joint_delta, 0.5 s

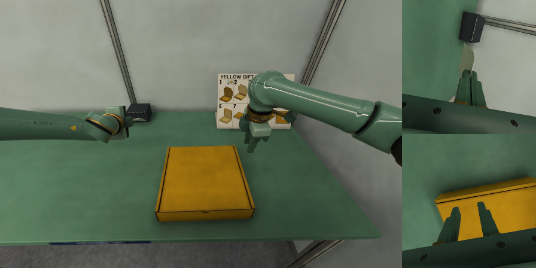R joints 99 32 -84 87 120 -113 0, 572 -163 174, 11 -1 -99, -99 -4 -11, 31. L joints 119 42 -132 96 33 -51 -150, 705 289 192, 90 6 -43, 43 3 90, 0. Torso joints 279. Base. Head 0 38. Camera 177 0 527, 79 0 -61, 0 -100 0

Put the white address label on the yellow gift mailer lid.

R498467498469496503501497 L498466532634564312595501 B500500500
